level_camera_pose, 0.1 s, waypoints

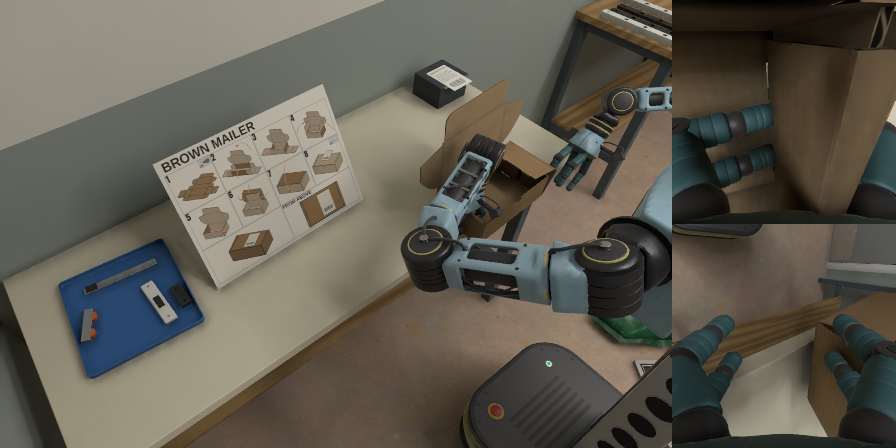R 542 887 907, -50 76 -40, -60 -65 -48, 81, tips 19 -49 131, 19 48 131, -19 46 131, -19 -48 131. L 266 924 781, -15 98 -12, -78 -19 -60, 3, tips 19 7 108, 19 -13 106, -19 -13 107, -19 7 107. Base. Camera 1720, -1 75 66, 100 2 0
R635722477450576460440435452081t500500500i500500500m500500500r500500500 L567731445485598488422481440003t500500500i500500500m500500500r500500500 B500500500

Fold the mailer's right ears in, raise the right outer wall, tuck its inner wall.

R633719476454581464436442449080t500500499i500501500m500503500 L567731445484598488422480440000t500492493i500510494m500510494r500487488
